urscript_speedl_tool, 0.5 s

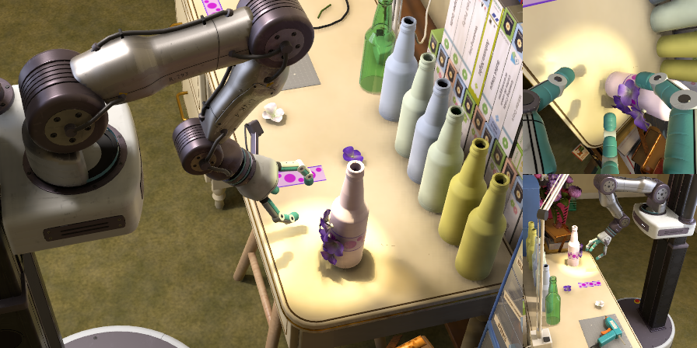R 57 1108 926, 64 74 21, 67 -40 -63, 63, tips 0 -45 123, 30 18 123, -30 18 123. Camera 1216, 0 75 66, 100 -1 0

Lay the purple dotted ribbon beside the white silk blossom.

speedl(in_tool([0.049, -0.082, 0.072, 0.55, -0.21, -1.30]), a=5)
rq_move(196)
set_thumb([0.000, 0.036, 0.000])
set_index([-0.017, -0.010, 0.000])
set_middle([0.020, -0.012, 0.000])
